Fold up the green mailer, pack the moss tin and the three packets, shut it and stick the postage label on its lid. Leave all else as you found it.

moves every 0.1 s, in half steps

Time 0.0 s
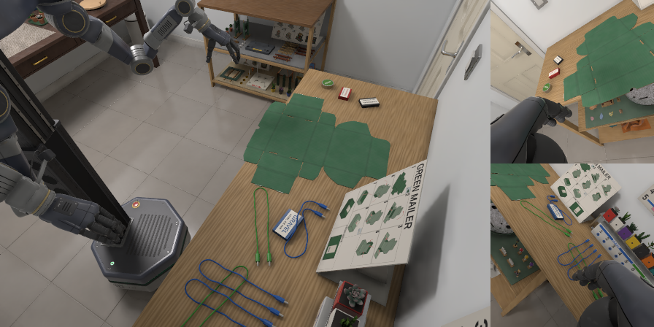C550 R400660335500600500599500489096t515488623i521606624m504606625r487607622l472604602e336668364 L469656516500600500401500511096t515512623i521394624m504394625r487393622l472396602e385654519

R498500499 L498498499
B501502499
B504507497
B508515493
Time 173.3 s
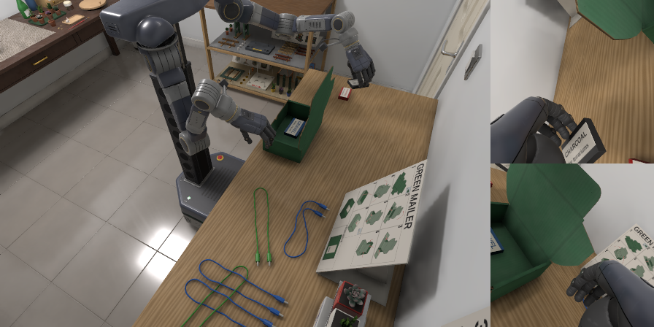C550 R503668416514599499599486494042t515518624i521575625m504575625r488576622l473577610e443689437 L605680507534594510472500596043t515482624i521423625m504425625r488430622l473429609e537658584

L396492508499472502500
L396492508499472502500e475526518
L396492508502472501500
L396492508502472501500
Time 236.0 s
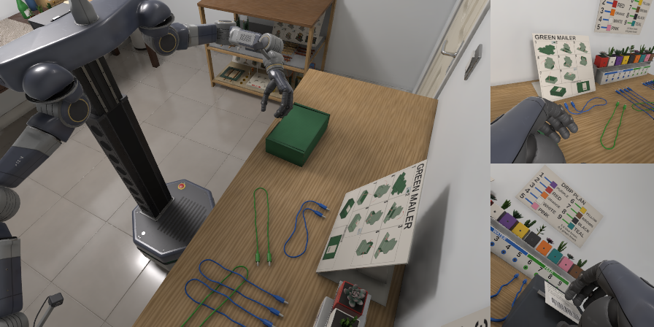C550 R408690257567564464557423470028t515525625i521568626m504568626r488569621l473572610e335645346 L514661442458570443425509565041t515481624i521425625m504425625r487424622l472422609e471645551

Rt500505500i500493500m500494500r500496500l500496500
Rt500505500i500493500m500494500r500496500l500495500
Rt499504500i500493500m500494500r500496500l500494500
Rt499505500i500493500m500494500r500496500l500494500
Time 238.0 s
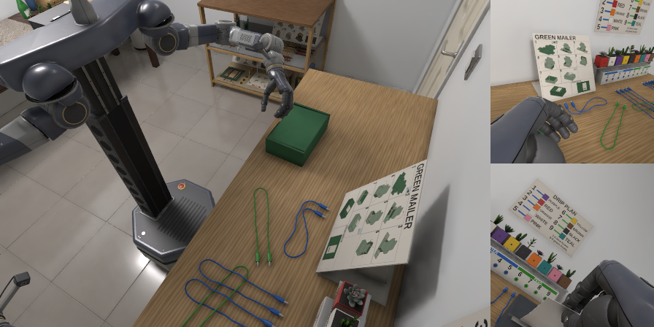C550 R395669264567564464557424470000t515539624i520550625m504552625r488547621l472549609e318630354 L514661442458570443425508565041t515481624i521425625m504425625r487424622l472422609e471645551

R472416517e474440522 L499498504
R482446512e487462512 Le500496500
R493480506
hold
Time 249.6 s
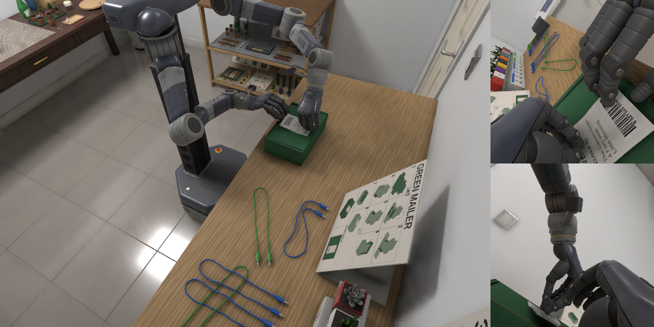C550 R527683463576545452538411476032t515521625i521568625m505568625r488568622l473571609e442665427 L548688450518598488553501585000t514460624i522451625m504450625r487449622l472447609e541638551

Rt500505500
R500500500
Lt500498499
R486490497501498503500
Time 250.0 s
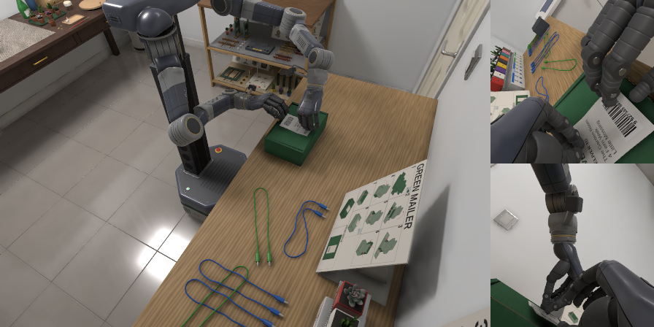C550 R527684463575545452538411476028t515525625i521568625m505568625r488568622l473571609e442666427 L548688450517598488553501585000t514460624i522451625m504450625r487449622l472447609e541638551

R460472488502494505500
R442460468505490509500 L497504507
R440462439506488513500e420400436 L488488513503498499500
R441466421507486516500e402364437 L473480519500498500500
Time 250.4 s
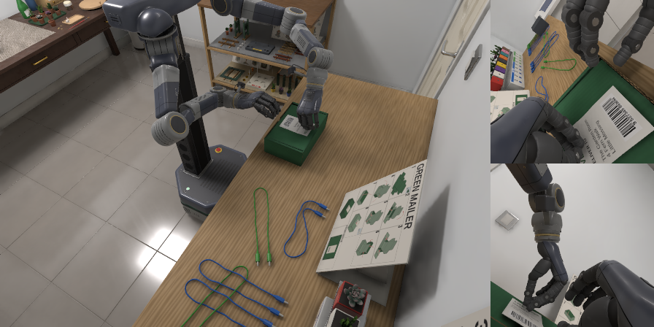C550 R517677456575551459546414476027t515526625i521568625m505568625r488568622l473571609e430653417 L548687451518598489553500585000t514460623i522449625m504450625r487449622l472447609e542637553

R441468416507484516500 L459482527t500498499i500501500
R441468421509484516500e358354489 L458500529e509498525
R441468421508486518500e340370524 L475518518t500498500
R443468417506484517500e356372552 L493524508i499501499
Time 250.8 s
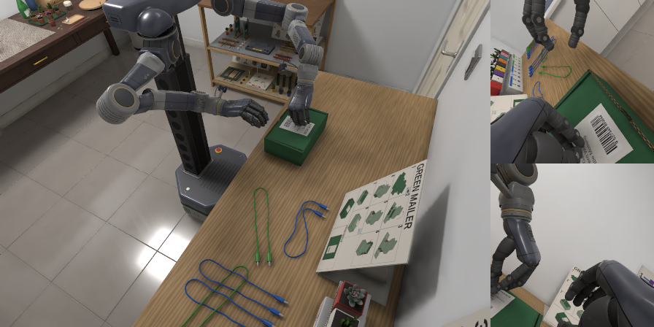C550 R504670438572563471559422477027t515526625i521568625m505568625r488568622l473571609e399621414 L541687455518598488552500585000t514459623i522449626m504450625r487449622l472447609e544637559

R445468418507484516500 L499514502t500497500i499501499
R456478433507488514500e417416562 L501508503502500501500
R478490468503494508500 Lt500497499
R494498493501498503500
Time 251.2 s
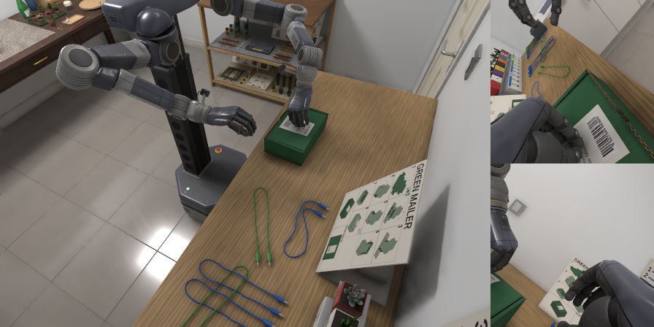C550 R494666424568571480568429480027t515526625i521568625m505568625r488568622l473571609e381603426 L540688455517598489552501585000t514459624i521450625m504450625r487449622l472447609e543638558

R502500501
hold
hold
hold
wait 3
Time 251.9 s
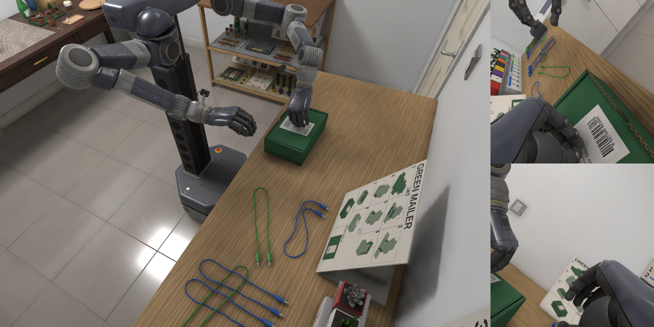C550 R495666424568571480568429480027t515526625i521568625m505568625r488568622l473571609e381603426 L540688455517598489552501585000t514459624i521450625m504450625r487449622l472447609e543638558

L498500506
L489486511
L475478520i500501500
L461482527
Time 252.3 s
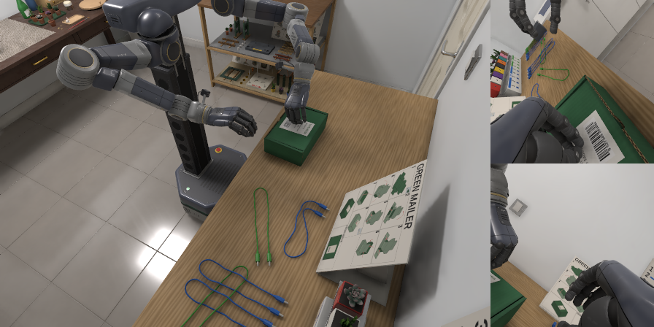C550 R495666424568571480568429480027t515526625i521568625m505568625r488568622l473571609e381603426 L537685457517598489552500585000t514459623i522449626m504450625r487449622l472447609e544637560

L461500527
L476520516i500502499e501506509
L493524506e499506502
L499514502
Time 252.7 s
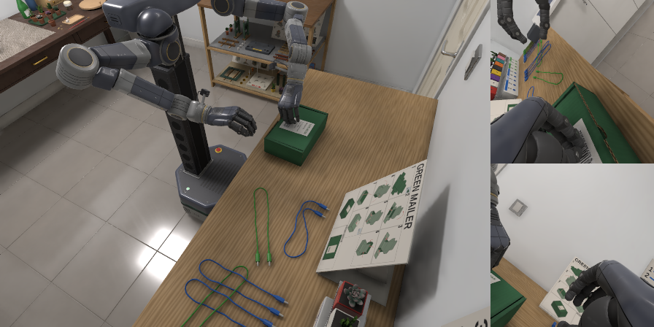C550 R495666424568571480568429480027t515526625i521568625m505568625r488568622l473571609e381603426 L532688460517598489552501585000t514459623i522450625m504450625r487449622l472447609e545637563

hold
hold
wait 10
L503464508500498500500t500499500i500499501m500499500r500498500l500498500
L506428517499494502500t500510501i501488502m499492500r499488501l497489502
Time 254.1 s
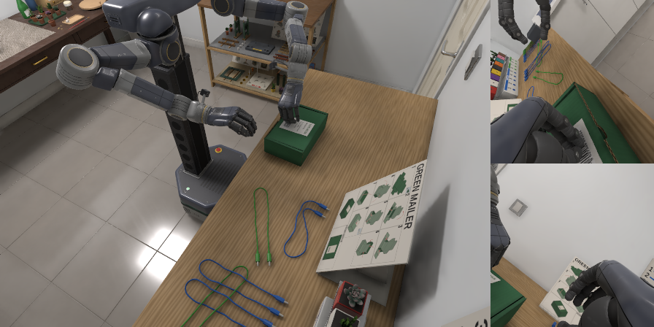C550 R495666424568571480568429480027t515526625i521568625m505568625r488568622l473571609e381603426 L533686460517598489552500586000t514459623i522449625m504450625r487449622l472447609e545636564

L512426546496484505500t500523501i500479501m499473503r500477501l499477501e512466550
L520450575494472509500t500527501i499476500m500473501r500475500l501478501e511480586
L526464590493466512500i499485499m500481499r501485499l502482498e504492603
L528468593495466513500i499488499m500491498r500490499e496494606
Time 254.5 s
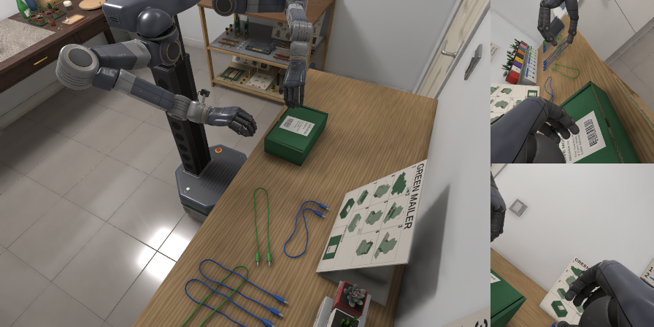C550 R495666424568571480568429480027t515526625i521568625m505568625r488568622l473571609e381603426 L537673474514598488535507593044t514484625i521426626m504423626r487424622l472423610e547631580

L526470590495466513500i500494499l501494499e489494599
L525472589495466513500t501501500m500498500r500497500e480498598
L526472590493466512500e471502598
L526472592493466512500e464498595
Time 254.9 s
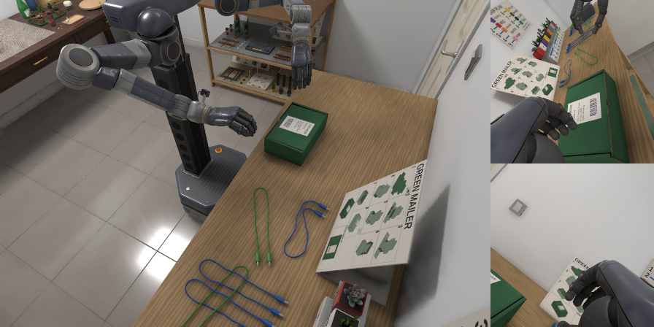C550 R495666424568571480568429480027t515526625i521568625m505568625r488568622l473571609e381603426 L543667493508599485509514599052t514487625i521420625m504420625r487419622l473417609e542631603

L526472592494466515500e457500591
L524474585495468513500e456504577
L513484553497480507500e471502545
L503494519e491498512
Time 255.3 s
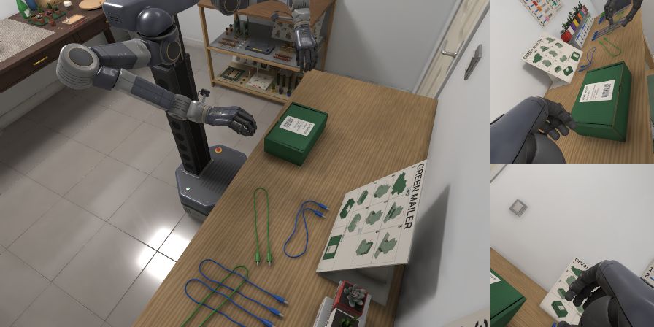C550 R495666424568571480568429480027t515526625i521568625m505568625r488568622l473571609e381603426 L547662509503598482486518597052t514487625i521420625m504420625r487419622l473417609e534631620

Le501496496
L499502497
hold
hold
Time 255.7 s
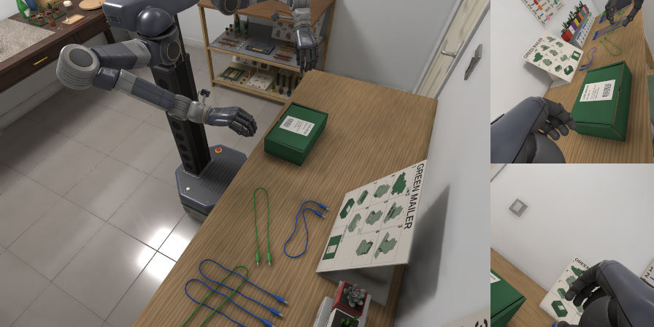C550 R495666424568571480568429480027t515526625i521568625m505568625r488568622l473571609e381603425 L547662509502598483485518597052t514487625i521420625m504420625r487419622l473417609e534631620

L499498504
L500498504
hold
hold
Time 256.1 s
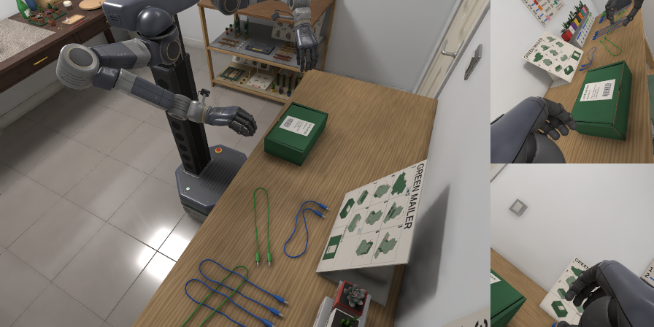C550 R495666424568571480568429480027t515526625i521568625m505568625r488568622l473571609e381603425 L548662510503598483486518597052t514487625i521420625m504420625r487419622l473417609e534631620

L497500501
hold
hold
hold
